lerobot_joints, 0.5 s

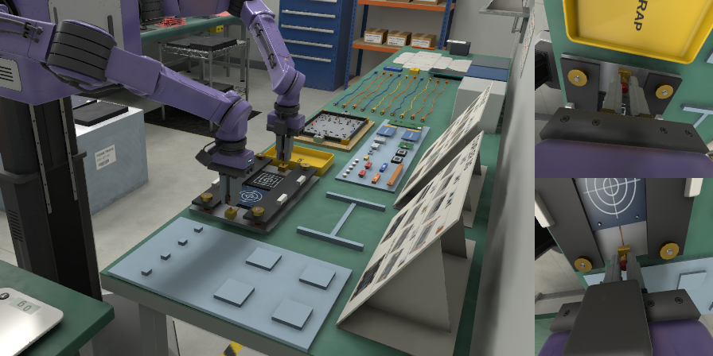R joints 90 2 61 77 -63 -73 1, 471 49 62, 0 0 -100, 100 5 0, 13. L joints 103 63 46 103 -73 -67 -31, 460 346 61, 0 0 -100, 100 5 0, 13. Torso joints 824. Base. Camera 1000 -790 597, -41 80 -44, 88 48 4
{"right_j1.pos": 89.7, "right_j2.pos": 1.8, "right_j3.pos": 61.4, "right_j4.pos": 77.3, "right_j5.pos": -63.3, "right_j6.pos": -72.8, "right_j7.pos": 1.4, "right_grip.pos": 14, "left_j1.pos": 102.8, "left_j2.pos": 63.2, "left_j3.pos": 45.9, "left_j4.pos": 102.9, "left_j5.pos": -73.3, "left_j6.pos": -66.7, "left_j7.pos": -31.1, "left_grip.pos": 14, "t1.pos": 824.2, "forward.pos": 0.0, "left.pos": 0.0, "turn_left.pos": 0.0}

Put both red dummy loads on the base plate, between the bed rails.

{"right_j1.pos": 88.4, "right_j2.pos": 1.0, "right_j3.pos": 60.7, "right_j4.pos": 75.8, "right_j5.pos": -64.1, "right_j6.pos": -71.8, "right_j7.pos": 0.6, "right_grip.pos": 0, "left_j1.pos": 100.8, "left_j2.pos": 61.8, "left_j3.pos": 45.6, "left_j4.pos": 101.2, "left_j5.pos": -74.2, "left_j6.pos": -64.1, "left_j7.pos": -32.0, "left_grip.pos": 0, "t1.pos": 824.2, "forward.pos": -0.1, "left.pos": 0.0, "turn_left.pos": 0.0}
